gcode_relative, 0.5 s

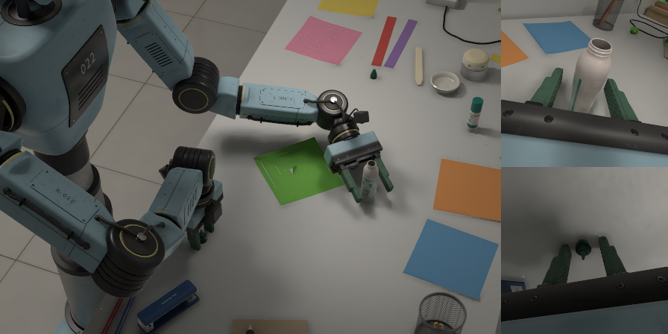R 287 16 12, 0 1 -100, 13 99 1, 42. L 583 233 38, 68 -68 -29, -71 -71 -1, 62. Camera 799 -902 1324, -27 63 -73, 93 37 -3

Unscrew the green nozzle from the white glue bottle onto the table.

T1 G91 G1 X0.1 Y0.4 Z26.3 A0.0 B0.0 C0.0 S42.2
T2 G91 G1 X-19.8 Y19.4 Z12.3
